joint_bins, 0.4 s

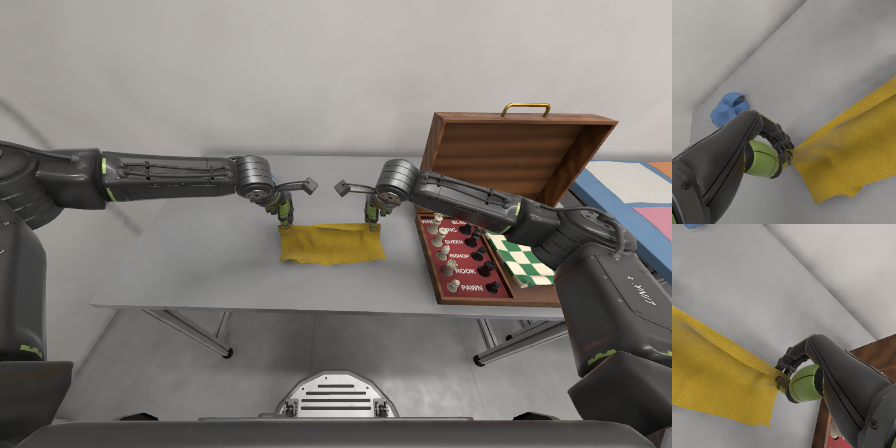R joints 74 33 -79 103 51 -85 68, 508 -100 59, -16 0 -99, 99 -1 -16, 0, tips 16 41 123, 24 56 125, 6 55 124, -10 43 56, -22 42 51. L joints 101 37 -113 105 66 -63 75, 507 137 66, -17 1 -99, -99 1 17, 0, tips 16 -43 122, 23 -55 125, 6 -53 124, -10 -43 56, -22 -41 51. Torso joints 346. Base. Head 0 49. Camera 101 0 532, 66 0 -75, 0 -100 0

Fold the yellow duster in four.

126 118 128 97 136 137 110 0 128 128 128 128 128 128 128 128 128 128 128 128 128 128 128 116 116 129 97 139 135 109 0 128 128 128 128 128 128 128 128 128 128 128 128 128 128 128 128 128 128 128 128 128
